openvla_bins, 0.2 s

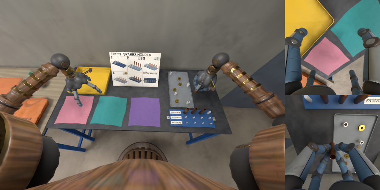R 444 -57 865, 0 51 86, -68 -63 37, 17, tips 0 -19 179, 19 0 179, 0 17 179, -18 0 178. L -424 -28 808, 0 51 86, 100 3 -2, 195, tips 0 110 179, 110 0 179, 0 -110 179, -110 0 179. Base. Camera 847, 0 -51 -86

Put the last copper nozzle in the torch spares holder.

140 148 116 128 128 128 2 128 128 128 128 128 128 128 128 128 128 128 128 128 128 128 128 128 128 255 128 128 128 128 128 128 128 128 128 128 128 128 128 128 128
